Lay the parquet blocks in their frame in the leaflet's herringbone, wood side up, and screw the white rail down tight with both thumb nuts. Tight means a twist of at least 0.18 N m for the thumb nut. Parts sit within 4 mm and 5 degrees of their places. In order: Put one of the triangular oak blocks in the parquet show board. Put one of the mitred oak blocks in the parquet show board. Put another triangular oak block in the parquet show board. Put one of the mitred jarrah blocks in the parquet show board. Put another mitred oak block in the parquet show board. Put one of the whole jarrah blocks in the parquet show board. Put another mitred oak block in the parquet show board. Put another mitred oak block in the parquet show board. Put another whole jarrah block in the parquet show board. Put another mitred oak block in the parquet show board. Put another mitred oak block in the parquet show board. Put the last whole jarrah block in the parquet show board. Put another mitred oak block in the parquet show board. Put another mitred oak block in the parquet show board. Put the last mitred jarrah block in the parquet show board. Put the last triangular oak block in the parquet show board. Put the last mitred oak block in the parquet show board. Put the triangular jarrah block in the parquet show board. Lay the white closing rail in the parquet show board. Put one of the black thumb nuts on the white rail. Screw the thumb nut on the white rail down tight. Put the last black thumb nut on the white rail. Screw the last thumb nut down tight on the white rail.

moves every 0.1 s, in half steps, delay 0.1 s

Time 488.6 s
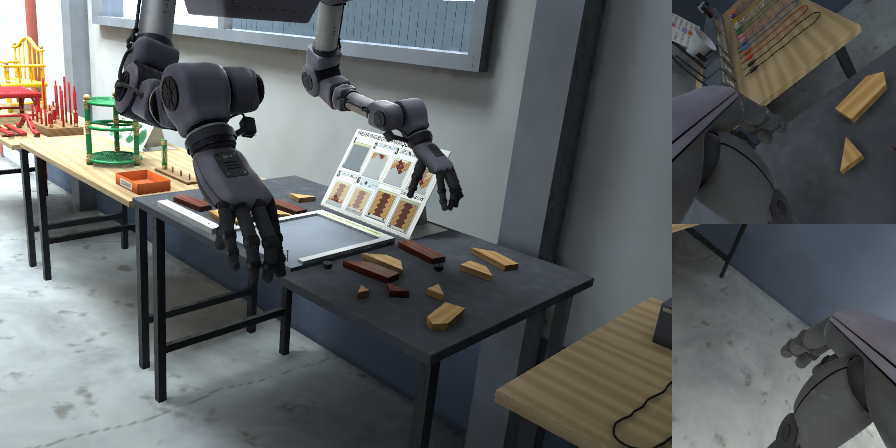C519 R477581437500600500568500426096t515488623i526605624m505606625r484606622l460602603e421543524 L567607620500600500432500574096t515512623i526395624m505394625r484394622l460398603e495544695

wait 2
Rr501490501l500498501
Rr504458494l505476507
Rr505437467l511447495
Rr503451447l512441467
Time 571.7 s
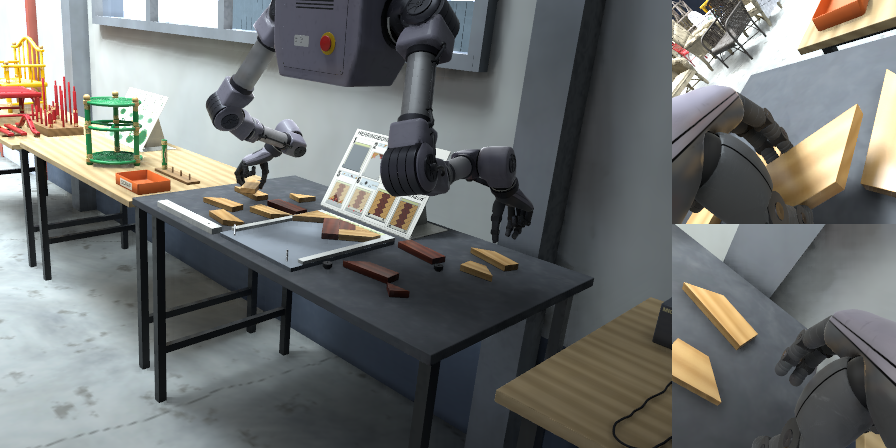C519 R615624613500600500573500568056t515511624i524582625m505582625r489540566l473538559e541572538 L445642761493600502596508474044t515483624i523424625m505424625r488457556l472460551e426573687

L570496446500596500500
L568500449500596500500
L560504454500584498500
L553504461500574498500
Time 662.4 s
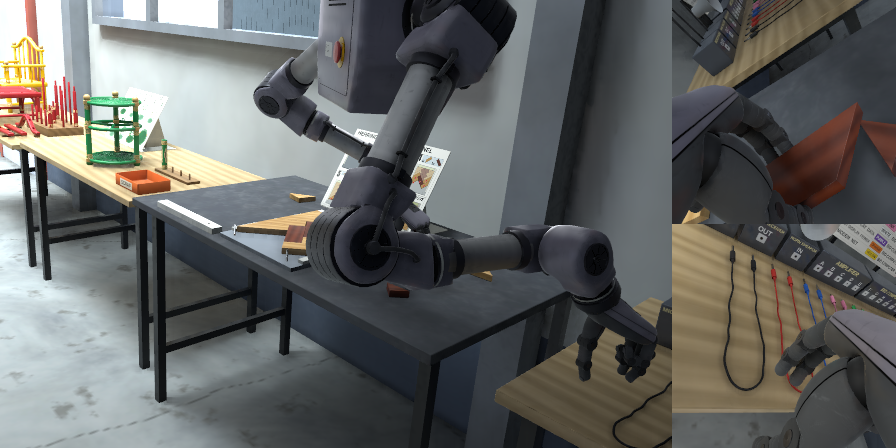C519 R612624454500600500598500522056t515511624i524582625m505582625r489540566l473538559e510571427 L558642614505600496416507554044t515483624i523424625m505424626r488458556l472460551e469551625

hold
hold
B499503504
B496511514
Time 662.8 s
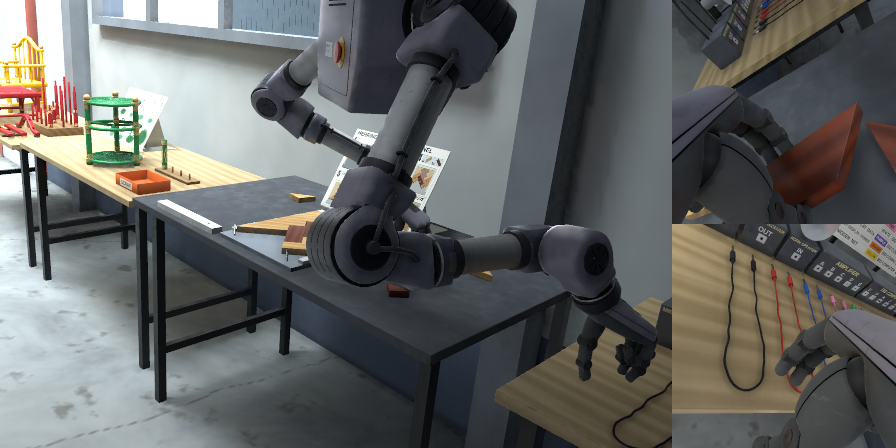C519 R612624454500600500598500522056t515511624i524582625m505582625r489540566l473538559e510571427 L559642614506600497416507553044t515483624i523424625m505424626r488458556l472460551e468551625

B493522528
B489534542
B485543554
B482550564
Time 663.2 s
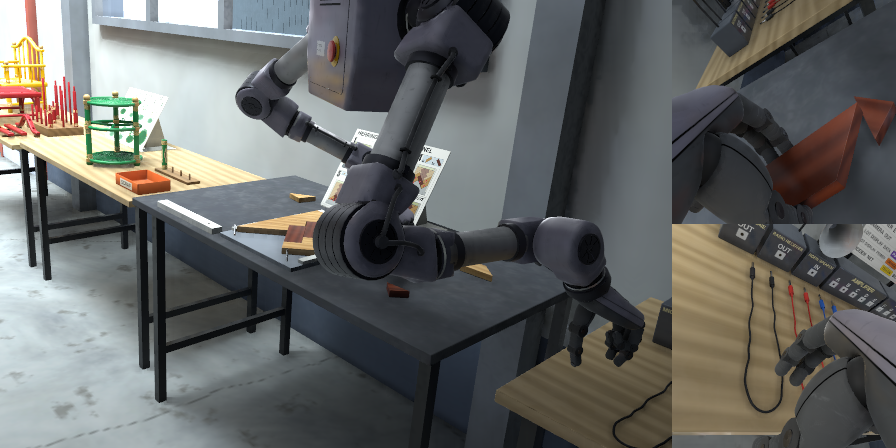C519 R612624472500600500595500531056t515511624i524582625m505582625r489540566l473538559e513571438 L543642627506600497411507545044t515483624i523424625m505424626r488458556l472460551e449551630

B480555571
B479557573
B479556573
B481552568
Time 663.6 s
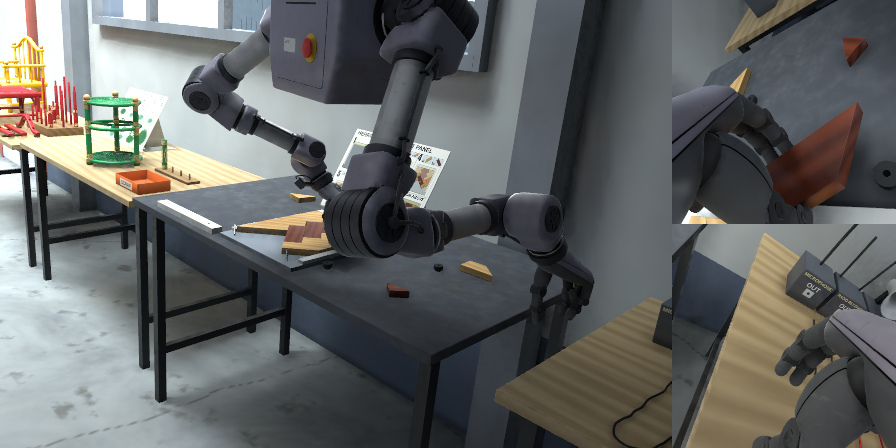C519 R605624513500600500586500551056t515511624i524582625m505582625r489540566l473538559e516572459 L505642650507600499403507525044t515483624i523424625m505424626r488458556l472460551e411551632

B484547560
B486540552
B490530539
B493520526
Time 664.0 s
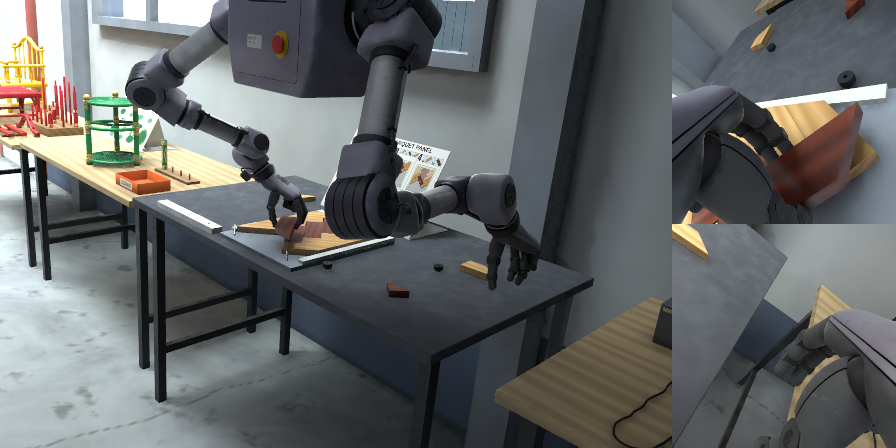C519 R593625545500600500576500565056t515511624i524582625m505582625r489540566l473538559e515572474 L471641662507600500401507508044t515483624i523424625m505424626r488458556l472460551e385551629

Lt503480496r500499499 B498508511
hold
hold
hold
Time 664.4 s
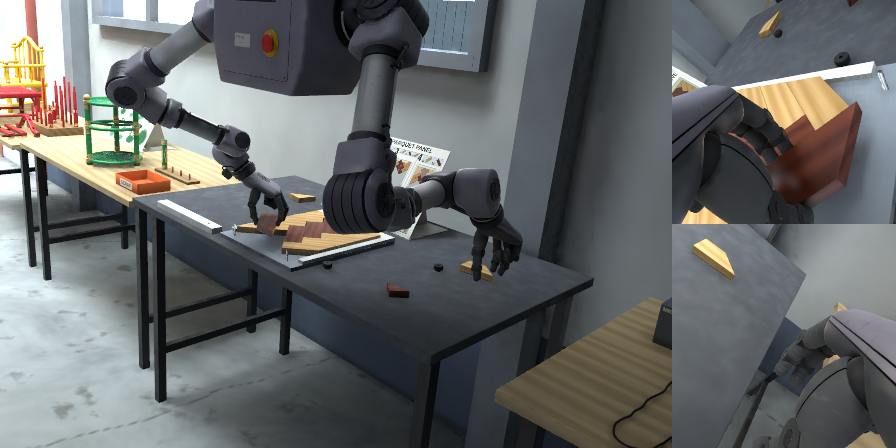C519 R591624550500600500574500567056t515511624i524582625m505582625r489540566l473538559e515572476 L465642663507600500400507505044t516483625i523424625m505424626r488457556l472460551e382551628

hold
hold
hold
hold
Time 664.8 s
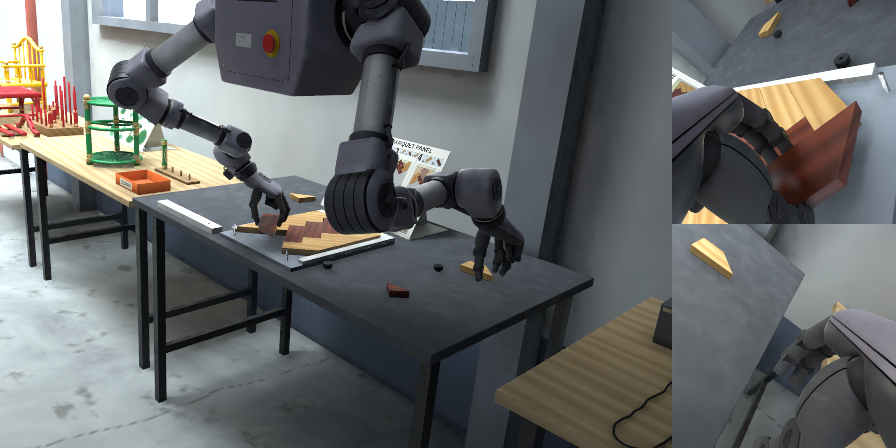C519 R591624550500600500574500567056t515511624i524582625m505582625r489540566l473538559e515571476 L465642663507600500400507505044t516483625i523424625m505424626r488457556l472460551e382551628

L496512501500502500500
L494522503
L496524501500502500500
L498524500
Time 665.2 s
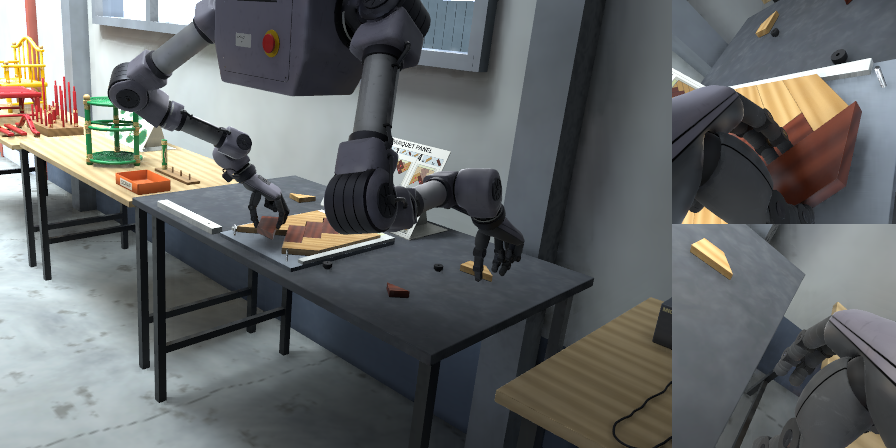C519 R590624550500600500574500567056t515511624i524582625m505582625r489540566l473538559e515571476 L464645664507600500400507506044t516483625i523424625m505424626r488457556l472460551e383554627

L500530500t501480496m500510497
L500534502t500485498i500507499m500508498
L500528502t500495500i500503500m500503500
L500516502t501500500i500499500m500499500
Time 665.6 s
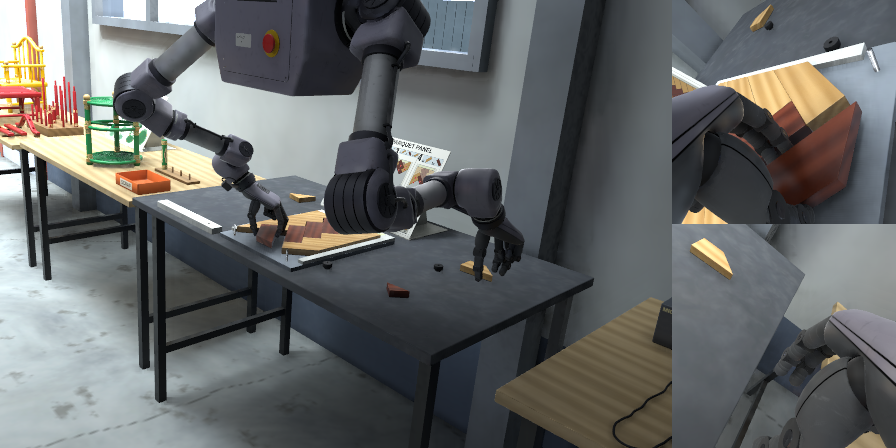C519 R591624550500600500574500567056t515511624i524582625m505582625r489540566l473538559e515572476 L464651664507600500400507506045t516484625i523424625m505424625r488457556l472460551e387560623

L500508502t501500500
L500502500499500496500t500500499i500499500m500499500
L496496497498502484500t500501500i500499500m500499500
L491492495496502472500t500502500i500497500m500497500
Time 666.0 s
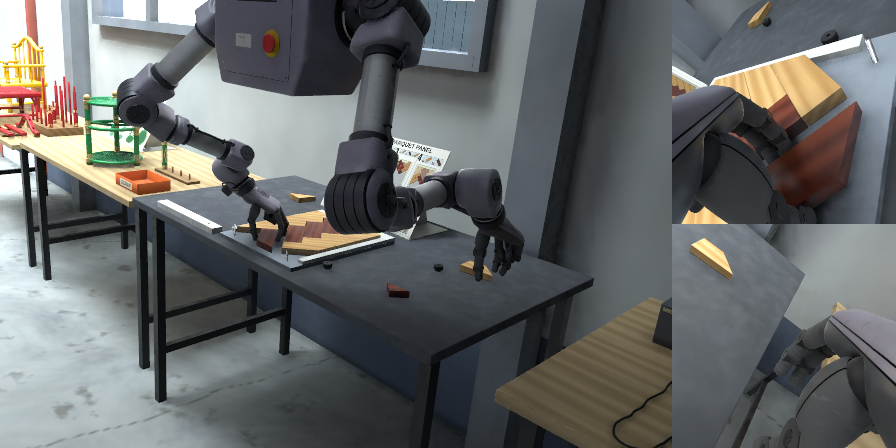C519 R591624550500600500574500567056t515511624i524582625m505582625r489540566l473538559e515571476 L465653664509600500401509507049t516486624i523422626m505423626r488457556l472460551e387559625

L492490499498500468500t500504500i500495500m500495500r500501503l500501502
L498492502498498472500t499503500r500503506l500501504
L510494503498500482500t499501500i500499500r500503507l500501505
L523498503r500501506l500501505
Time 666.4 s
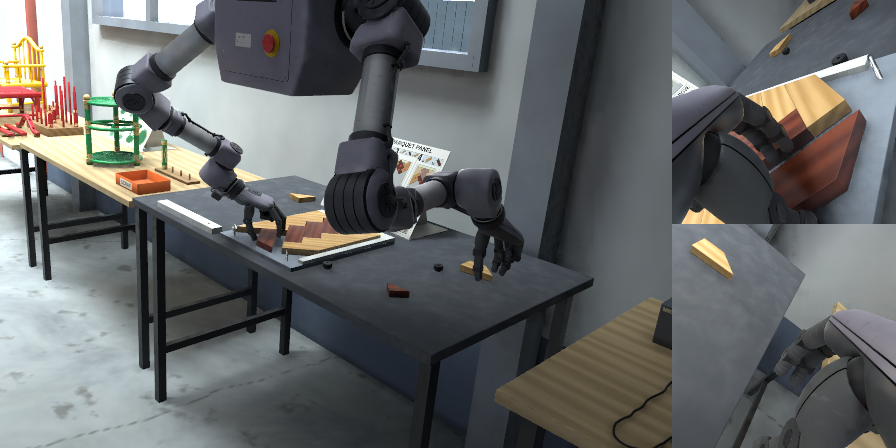C519 R590625550500600500574500567056t515511624i524582625m505582625r489540566l473538559e515571476 L464651663529596498405529506057t516489625i524417626m505418626r488459560l473461554e385554632

L527500503500500498500r500500504l500501504
L526500501r500500503
L518498500
L512500500l500500501
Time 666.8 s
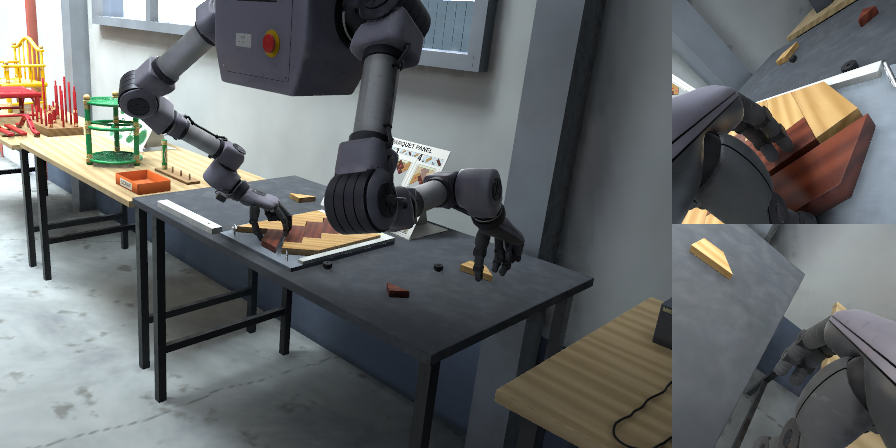C519 R590624550500600500574500567056t515511624i524582625m505582625r489540566l473538559e515571476 L470651664531595498405531507056t515489625i524418626m505417626r489460566l473462559e387558630

hold
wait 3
Lt499499500
L502500500
Lt500498500
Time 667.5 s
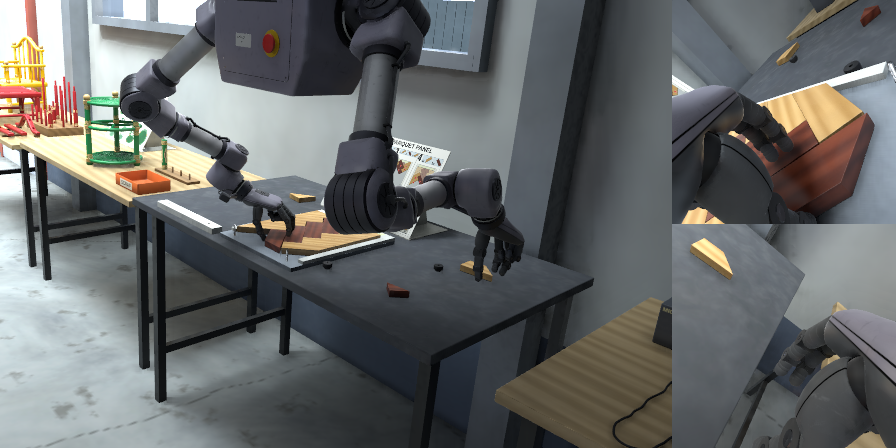C519 R590624550500600500574500567056t515511624i524582625m505582625r489540566l473538559e515571476 L471651664531595498405531507056t515489625i524418626m505417626r489460566l473462560e388558629

hold
hold
hold
L502500500
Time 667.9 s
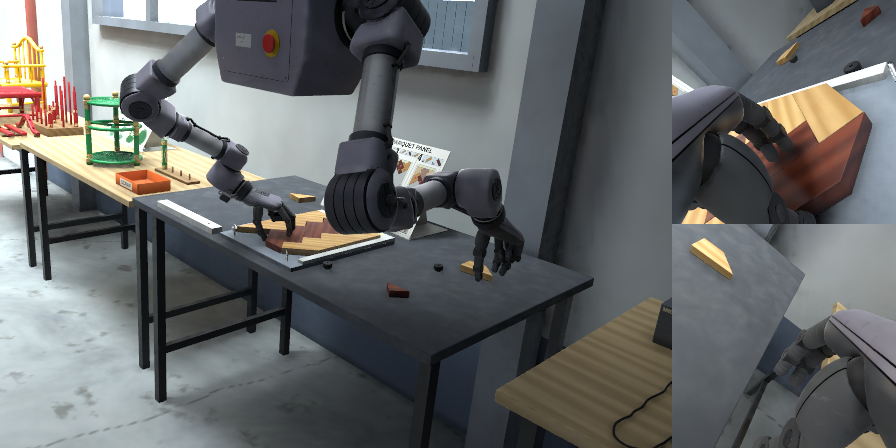C519 R590624550500600500574500567056t515511624i524582625m505582625r489540566l473538559e515571476 L471651664531595498405531507056t515488625i524418626m505417626r489460566l473462560e388559629

hold
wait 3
L498490500t500499499
L496480499500500502500
L494462499500500512500
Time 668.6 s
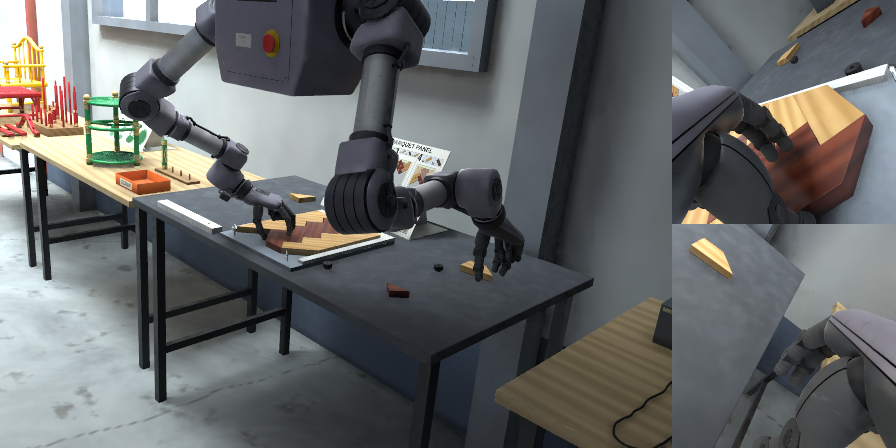C519 R590624550500600500574500567056t515511624i524582625m505582625r489540566l473538559e515571476 L471649664530595498405530507055t515488624i524418626m505417626r489460566l473462560e386556630

L493448505501504522500t500502501i500499500m500499500
L481456527503522520500t500502501
L463474553504544514500
L442484582506566513500i500499500
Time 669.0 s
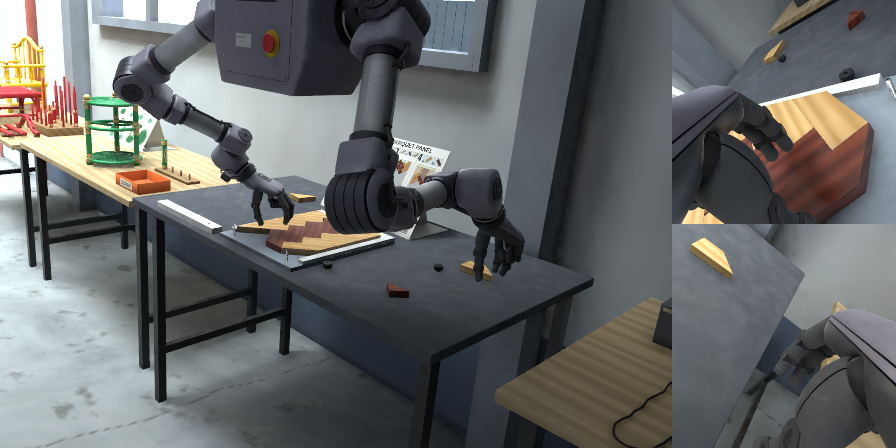C519 R590624550500600500574500567056t515511624i524582625m505582625r489540566l473538559e515571476 L466641669517599496404517523058t515489625i524417626m505417626r489460566l473462560e384546642

L430486600506582515500
L427492604508586515500
L427500602510588513500
L430508594509582511500
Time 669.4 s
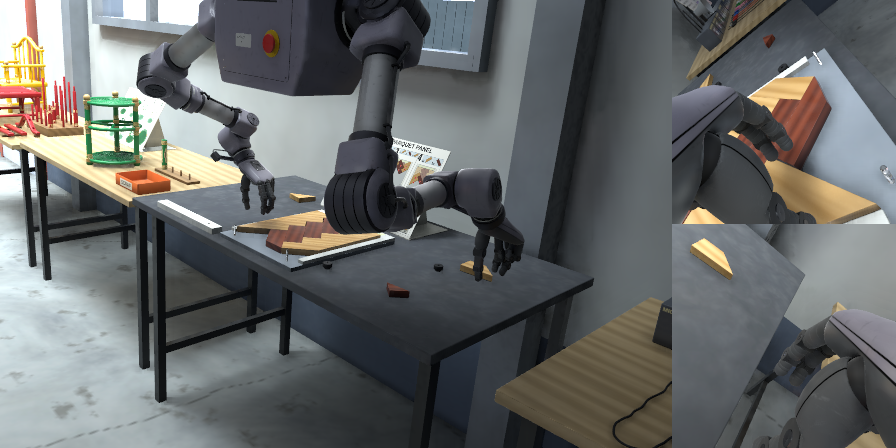C519 R590624550500600500574500567056t515511624i524582625m505582625r489540566l473538559e515572476 L449639691504600498435504576058t515489625i524417626m505417626r489460566l473462560e396551656

L441514576509568509500
L459514554509550507500
L474510534507534505500
L488506516503518504500
